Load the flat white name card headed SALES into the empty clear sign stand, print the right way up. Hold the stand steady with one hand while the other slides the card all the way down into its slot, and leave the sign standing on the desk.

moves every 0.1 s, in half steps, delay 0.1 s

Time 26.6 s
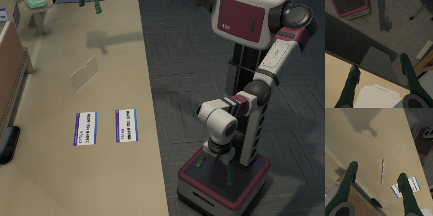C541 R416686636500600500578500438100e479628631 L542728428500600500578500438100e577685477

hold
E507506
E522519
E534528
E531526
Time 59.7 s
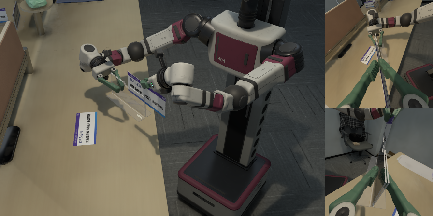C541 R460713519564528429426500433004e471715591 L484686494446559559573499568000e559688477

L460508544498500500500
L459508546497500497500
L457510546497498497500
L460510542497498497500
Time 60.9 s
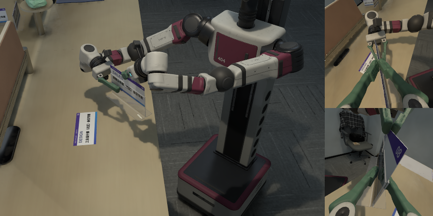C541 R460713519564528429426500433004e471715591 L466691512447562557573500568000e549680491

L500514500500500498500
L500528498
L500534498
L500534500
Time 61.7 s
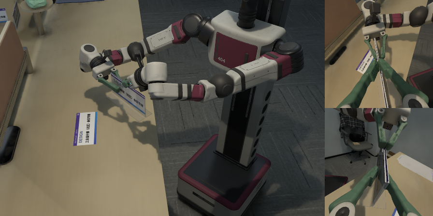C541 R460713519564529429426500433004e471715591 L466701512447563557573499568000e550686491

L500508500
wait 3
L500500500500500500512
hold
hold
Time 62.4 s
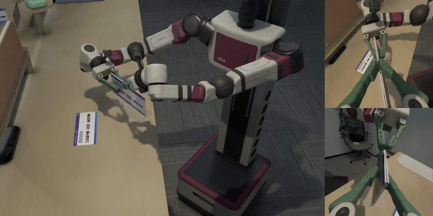C541 R460713519564529429426500433004e471715591 L466702512447563557573499568000e550688491

hold
hold
L502500502
hold
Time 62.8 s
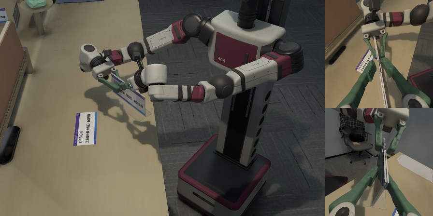C541 R460713519564528429426499433004e471715591 L466702512447563557573499568018e550688491

hold
L505488497500500500512
L510466490
L516450483
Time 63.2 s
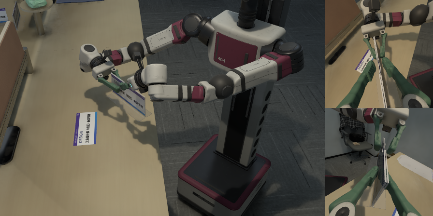C541 R460713519564528429426500433004e471715591 L466701512447563557573499568018e550688491

L522444476
R493506513500502500500 L524446475
R478516534500508500500 L524452477
R461526555500516498500 L518466483
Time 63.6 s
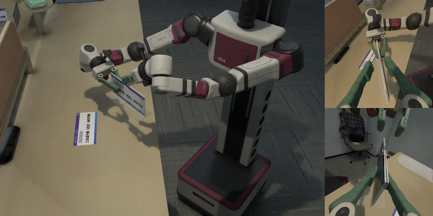C541 R459714520564528429426500433004e471715592 L470690507447563557573499568030e551682487

R451532573498520500500 L508484493
R447536584498524500500
R446538586500528500500
R446536586502530500500
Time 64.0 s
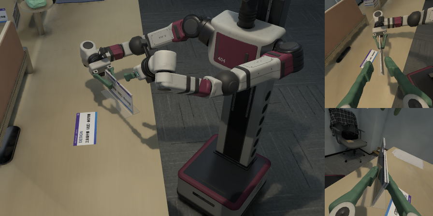C541 R449720535553527420417500445004e473715606 L473685505447563557573499568030e552680485

R446532586500530500500 L502500500
R448532587500532500500
R448532589500536500500
R447530591500538500500
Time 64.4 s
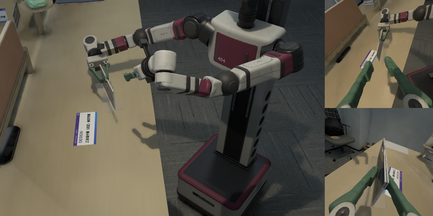C541 R437728554532528410406500466004e477712620 L473685505447563557573499568030e552680485

R449528593500540500500
R451528594500542500500
R451526594500542500500
R452526596500544500500
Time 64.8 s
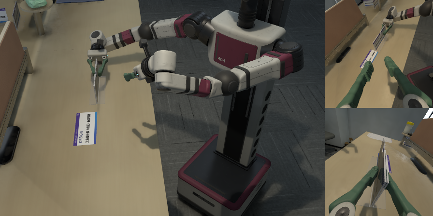C541 R426734575504528404400500496004e483710631 L473685505447563557573499568030e552680485

R454526596500546500500
R459526595498546500500
R464528590498544500500
R472532572500536500500
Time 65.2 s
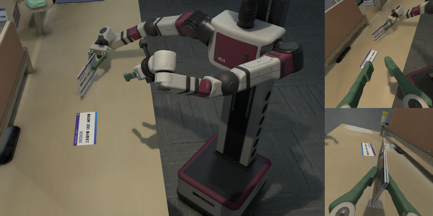C541 R416740596472528408404500529004e490710639 L473685505447563557573499568030e552680485

R482536543500522500500
R492536519500510500500
R497530503
R500518498
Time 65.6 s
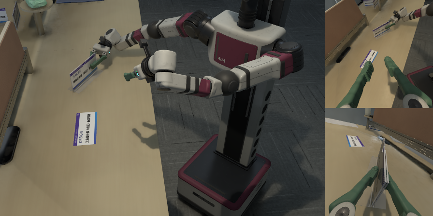C541 R412748608456528415411500546004e492714638 L473685505447563557573499568030e552680486

hold
hold
hold
hold
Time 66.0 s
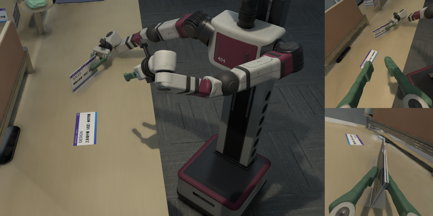C541 R412750607456528415411500546004e491716636 L473685505447563557573499568030e552680485

R500500500500500498518
hold
hold
hold
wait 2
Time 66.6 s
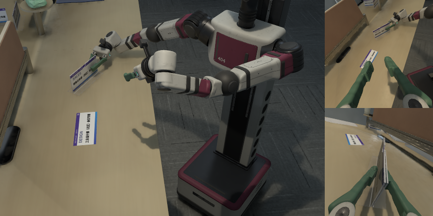C541 R412750607456528415411500546013e491716635 L473685505447563557573499568030e552680486

hold
hold
R508496512500500502516
R517488533
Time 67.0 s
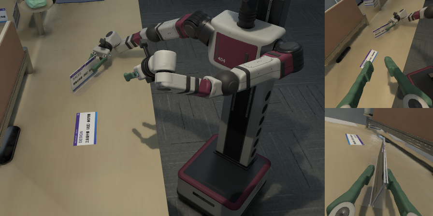C541 R412750607456528415411500546025e491716636 L473685505447563557573499568030e552680486

R528480551500500500500
R533474563
R536472569
R535472571
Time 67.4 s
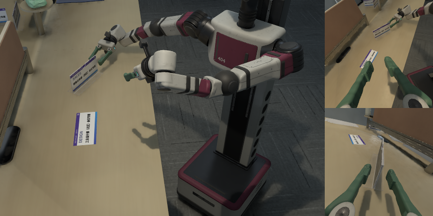C541 R418745619456528415411500546040e495712642 L473685505447563557573499568030e552680486

R533476563
R528478551
R519486535
hold
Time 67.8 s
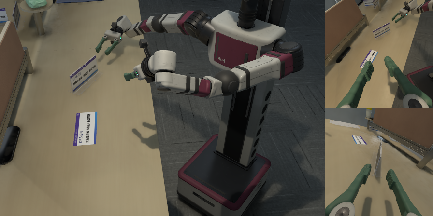C541 R424740633455528415411500546040e497709646 L473685505447563557573499568030e552680486

hold
R500498498
hold
hold
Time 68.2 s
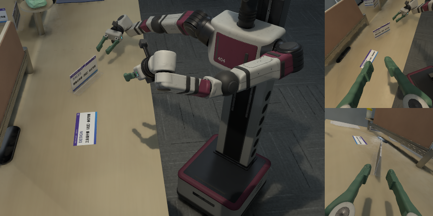C541 R425740633456528415411500546040e497710645 L473686505447563557573499568030e552680485

R500500500
hold
hold
hold
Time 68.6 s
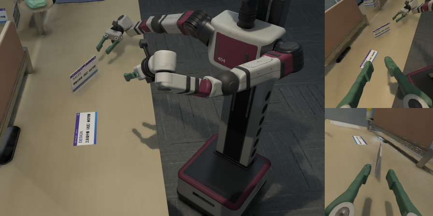C541 R425740633456528415411500546040e497710645 L473686505447563557573499568030e552680485

hold
hold
hold
hold
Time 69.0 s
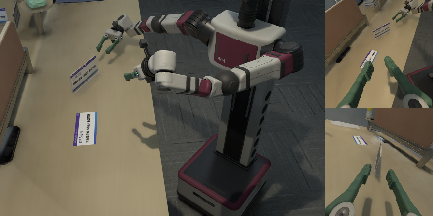C541 R425740633456528415411500546040e497710645 L473685505447563557573499568030e552680486

hold
hold
hold
hold
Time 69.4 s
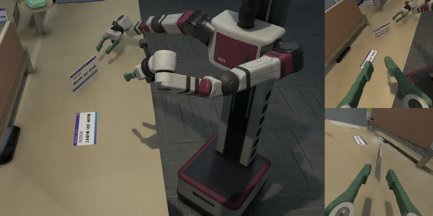C541 R425740633456528415411500546040e497710645 L473685505447563557573499568030e552680486

done
